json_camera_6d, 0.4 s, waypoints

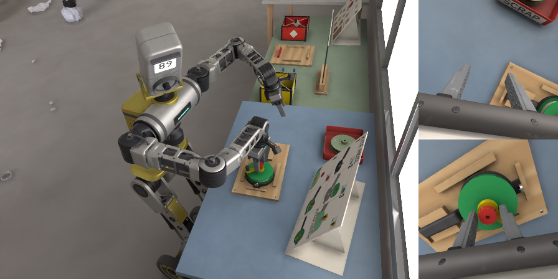R 205 102 1399, 11 73 67, -53 62 -59, 37. L 324 -135 1520, 44 68 59, -9 68 -73, 59. Base. Camera 1118, -11 -73 -67
{"right": {"position": [0.205, 0.102, 1.399], "rotation": [0.843, 0.290, -0.453, -0.527, 0.615, -0.586], "gripper": 0.037}, "left": {"position": [0.324, -0.135, 1.520], "rotation": [0.895, -0.267, -0.357, -0.087, 0.682, -0.726], "gripper": 0.059}, "base": [0.000, 0.000, 0.000]}

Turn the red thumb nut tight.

{"right": {"position": [0.205, 0.102, 1.399], "rotation": [0.952, -0.272, 0.143, 0.288, 0.626, -0.725], "gripper": 0.000}, "left": {"position": [0.324, -0.135, 1.520], "rotation": [0.895, -0.267, -0.357, -0.087, 0.682, -0.726], "gripper": 0.060}, "base": [0.000, 0.000, 0.000]}
